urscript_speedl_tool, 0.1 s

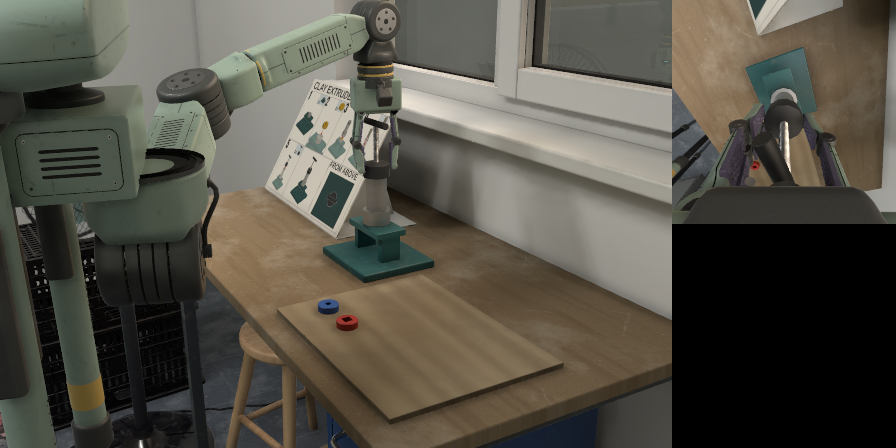R 64 343 1327, 0 100 0, 99 0 16, 48. Base. Camera 540, -1 33 94, 100 3 0

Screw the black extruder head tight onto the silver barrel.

speedl(in_tool([0.000, 0.000, 0.000, 0.00, 0.00, 0.00]), a=5)
rq_move(130)
set_base([0.000, 0.000, 0.00])
